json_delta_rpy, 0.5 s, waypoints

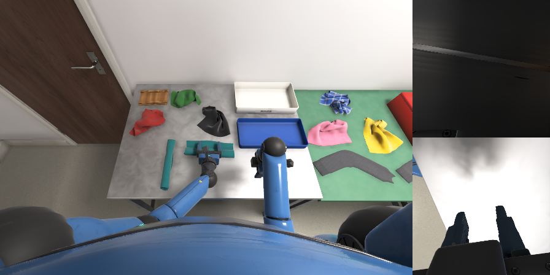R 371 -225 93, 0 0 -100, 100 -2 0, 40. L 537 -16 23, 93 -3 -38, 3 100 1, 88. Base. Head 0 60. Camera 96 0 865, 50 0 -87, 0 -100 0

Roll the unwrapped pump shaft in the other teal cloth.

{"right": {"position": {"x": 0.4, "y": 0.1, "z": -0.3}}, "left": {"position": {"x": 21.2, "y": 0.4, "z": -7.7}, "rotation": {"roll": -0.5, "pitch": 0.1, "yaw": 0.1}}}
